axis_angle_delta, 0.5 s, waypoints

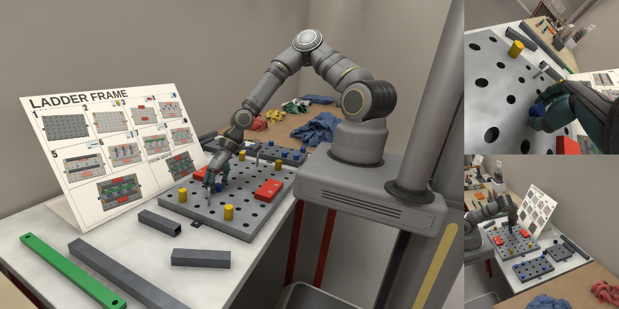R 400 192 15, 1 0 -100, 26 97 0, 27, tips 13 19 104, 20 59 106, 5 58 105. Base. Camera 35 748 388, 46 -81 -37, -86 -51 3

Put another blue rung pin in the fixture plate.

position: 0.0 -0.1 0.7; gripper: 3.6; thumb: -0.1 -0.3 0.0; index: 0.0 0.4 0.0; middle: 0.0 0.5 0.0
base: 0.0 0.0 0.0
